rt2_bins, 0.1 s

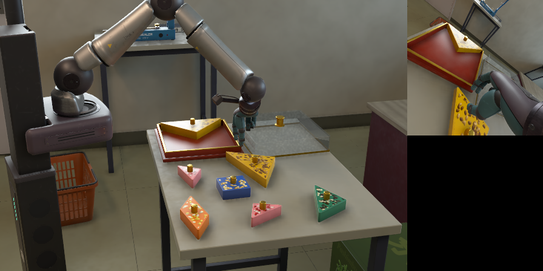R 538 -173 82, -1 0 -100, 38 92 -1, 32, tips 15 23 124, 24 71 125, 6 70 125, -10 40 66, -21 39 60. Base. Camera -332 -1574 792, 43 82 -39, 88 -47 0

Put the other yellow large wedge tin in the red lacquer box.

0 130 114 126 128 128 129 170 128 128 128 128 128 128 128 128 128 128 128 128 128 128 128 128 128 128
